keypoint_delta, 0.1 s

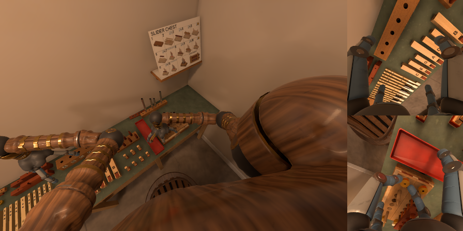R -88 868 378, 7 100 2, -30 0 95, 25, tips 0 -23 178, 116 0 177, 2 21 178, -116 0 177. L -702 736 152, 0 100 0, 91 0 42, 195, tips 0 110 179, 110 0 179, 0 -110 179, -110 0 179. Base. Head -25 56. Camera 1715, 0 83 55, 100 0 0

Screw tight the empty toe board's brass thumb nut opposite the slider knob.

R501497500507499499492499503t500498500i501500500m500501499r500500500 L500500500 B500500500 E501500
